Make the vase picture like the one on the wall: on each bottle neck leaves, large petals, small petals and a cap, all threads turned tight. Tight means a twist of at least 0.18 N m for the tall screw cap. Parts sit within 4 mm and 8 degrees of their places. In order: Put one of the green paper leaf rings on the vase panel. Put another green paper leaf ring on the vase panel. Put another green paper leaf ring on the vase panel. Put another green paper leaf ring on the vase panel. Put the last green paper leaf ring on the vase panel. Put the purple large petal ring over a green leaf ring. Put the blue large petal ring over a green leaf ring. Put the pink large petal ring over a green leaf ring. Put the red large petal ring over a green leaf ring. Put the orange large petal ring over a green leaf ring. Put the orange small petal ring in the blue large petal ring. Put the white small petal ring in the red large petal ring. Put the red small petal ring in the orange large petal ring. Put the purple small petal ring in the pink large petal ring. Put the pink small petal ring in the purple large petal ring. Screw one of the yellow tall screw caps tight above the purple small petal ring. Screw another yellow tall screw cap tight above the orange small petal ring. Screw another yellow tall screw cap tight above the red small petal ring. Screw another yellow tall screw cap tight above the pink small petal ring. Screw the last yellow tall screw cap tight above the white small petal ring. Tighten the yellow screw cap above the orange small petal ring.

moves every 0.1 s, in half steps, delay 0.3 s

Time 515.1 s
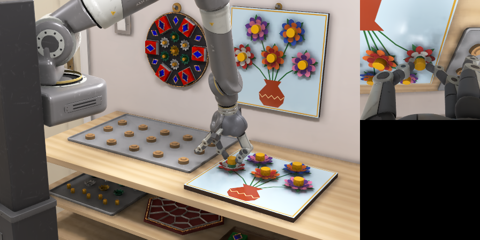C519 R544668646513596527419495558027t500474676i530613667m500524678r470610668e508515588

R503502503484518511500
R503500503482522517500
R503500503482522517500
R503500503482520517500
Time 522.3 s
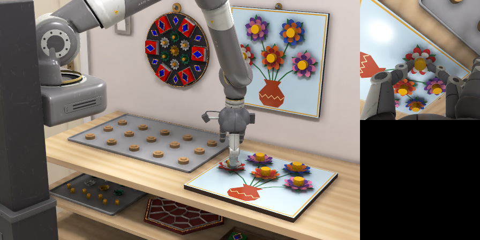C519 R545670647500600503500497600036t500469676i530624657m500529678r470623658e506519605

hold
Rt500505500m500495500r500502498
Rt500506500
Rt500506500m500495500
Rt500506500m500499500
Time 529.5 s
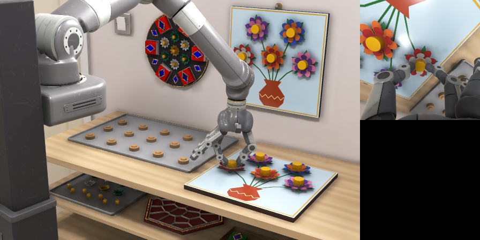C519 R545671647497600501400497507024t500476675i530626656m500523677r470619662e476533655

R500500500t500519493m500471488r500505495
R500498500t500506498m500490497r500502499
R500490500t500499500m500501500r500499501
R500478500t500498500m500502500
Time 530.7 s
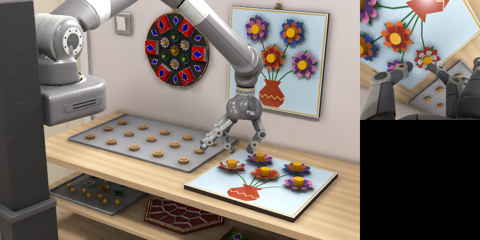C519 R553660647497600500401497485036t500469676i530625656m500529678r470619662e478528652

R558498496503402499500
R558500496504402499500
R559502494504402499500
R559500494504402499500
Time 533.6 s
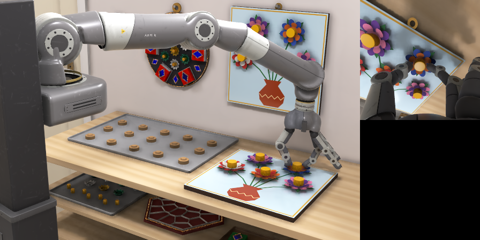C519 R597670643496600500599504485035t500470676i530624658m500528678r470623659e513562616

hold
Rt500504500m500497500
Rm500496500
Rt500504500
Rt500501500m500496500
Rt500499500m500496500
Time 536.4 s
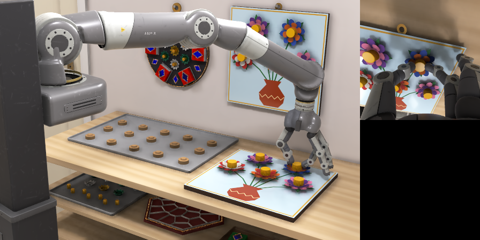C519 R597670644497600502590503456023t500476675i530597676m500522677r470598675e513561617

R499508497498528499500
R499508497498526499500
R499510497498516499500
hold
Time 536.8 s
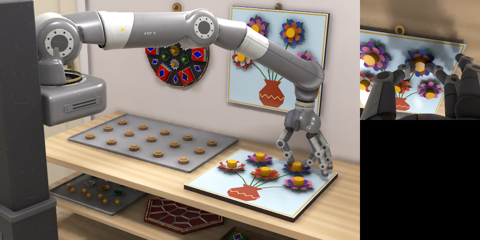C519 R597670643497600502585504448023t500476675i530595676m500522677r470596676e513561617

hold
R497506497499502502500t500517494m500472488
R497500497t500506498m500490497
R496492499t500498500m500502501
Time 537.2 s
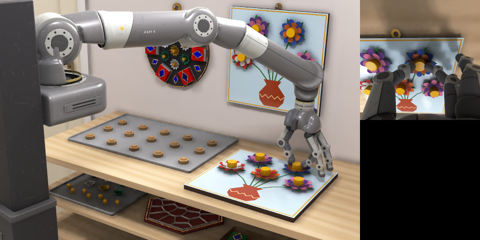C519 R597670643498600502579503438021t500476674i530595676m500521677r470595676e513560617

R493484502t500492502m500508502
R494464500t500491502m500509502
R498444499t500487502i500511495m500513501r500511494
R494430498500504500500t500480501i500516491m500520501r500519489
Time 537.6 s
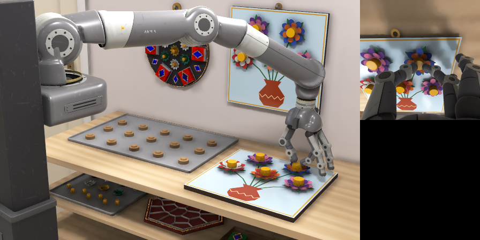C519 R598668643497600502578503438011t500482673i530595676m500516676r470594676e513559617

R487422496498506499500t500480501i500517490m500520500r500520488
R473418491498508499500i500516490m500514500r500518488
R461420485498510499500t500492500i500512492r500512491
R442440478498510499500t500496500i500509493r500508494
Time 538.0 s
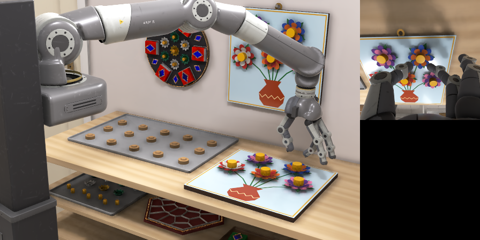C519 R596657643497600502577503437041t500467675i530604672m500531678r470604671e511548618

R423464472499510502500i500505496
R415484470499512502500i500505496r500502498
R414496467497512501500i500503497
R417500470497510501500r500501499
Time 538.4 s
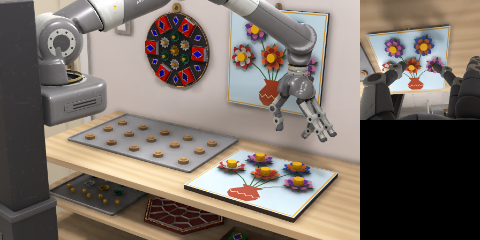C519 R588641639499600501573501431068t500454676i530620661m500545678r470623659e503525619

R427500473497510501500i500502498
R442500478498512499500i500504496r500505496
R454502485498510499500r500503497
R470502490497508501500r500501499
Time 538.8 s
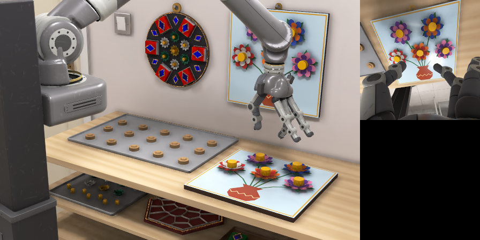C519 R569639633499600501566501425069t500453676i530622659m500545678r470621660e493508619

R481500494499506502500
R491500495
hold
R500500500
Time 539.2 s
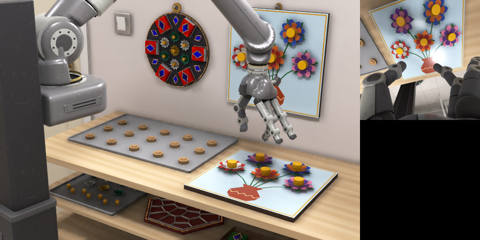C519 R558639629500600500560500420069t500453676i530622659m500545678r470625657e488501619

hold
hold
hold
hold
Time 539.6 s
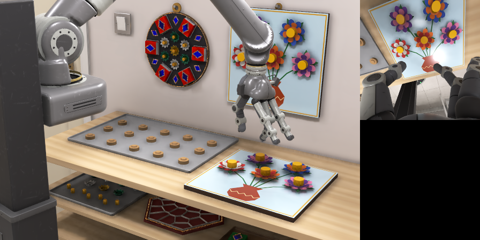C519 R557639628500600500559500419069t500453676i530622659m500545678r470625657e487500619

hold
hold
hold
hold
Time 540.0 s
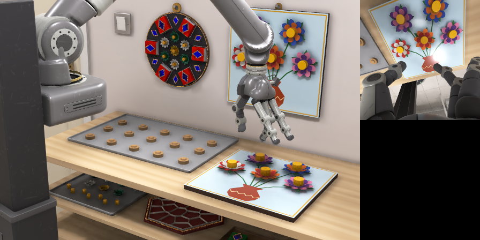C519 R557639628500600500559500419069t500453676i530622659m500545678r470625657e487500619

hold
hold
hold
hold
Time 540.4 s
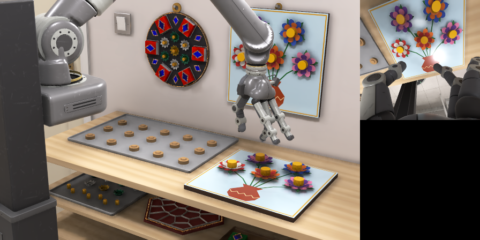C519 R557639628500600500559500419069t500453676i530622659m500545678r470625657e487500619

done
